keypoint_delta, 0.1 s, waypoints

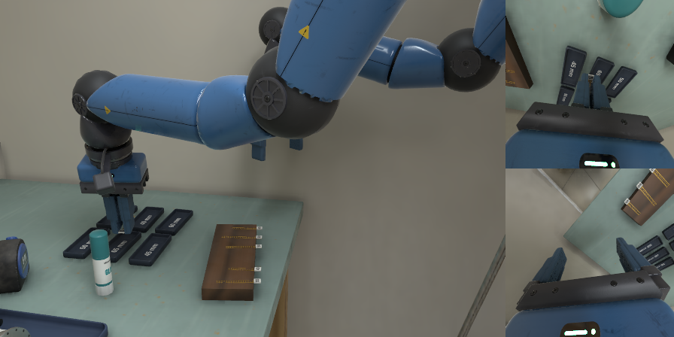R 48 261 908, 0 100 0, -73 0 -68, 94. L -216 339 734, 0 98 20, -100 0 4, 9. Camera 401, 0 32 95, 100 0 0

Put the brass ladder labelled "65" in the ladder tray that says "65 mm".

R500500500 L476508504513500502503500495
